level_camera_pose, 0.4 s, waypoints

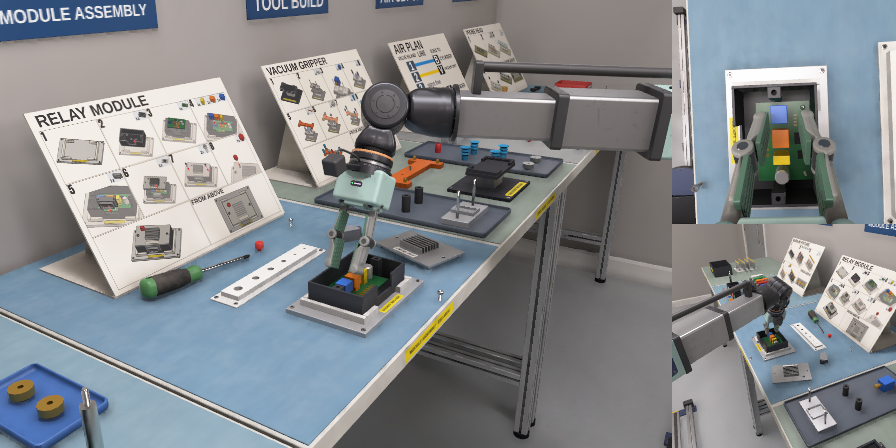R 11 379 813, -26 87 -41, -84 1 54, 28. Camera 446, 0 37 93, 100 1 0
R503595453474587459416501554028

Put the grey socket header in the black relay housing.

R506590493468591475442502581046
